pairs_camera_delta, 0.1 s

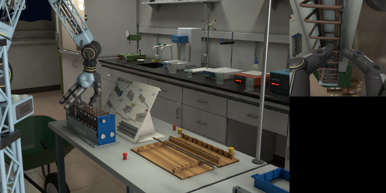R -289 32 1809, -14 89 43, -83 13 -54, 17, tips 0 -21 176, 30 124 158, 0 19 178, -30 123 159. Base. Camera 621, 0 -97 -23

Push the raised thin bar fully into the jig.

position x=+27 y=+10 z=-47 rotation rx=+2.3 ry=-0.4 rz=+1.7 grip=+1 thumb thumb_x=+0 thumb_y=+0 thumb_z=+0 index index_x=+0 index_y=+0 index_z=+0 middle middle_x=+0 middle_y=+0 middle_z=+0 ring ring_x=+0 ring_y=+1 ring_z=-1
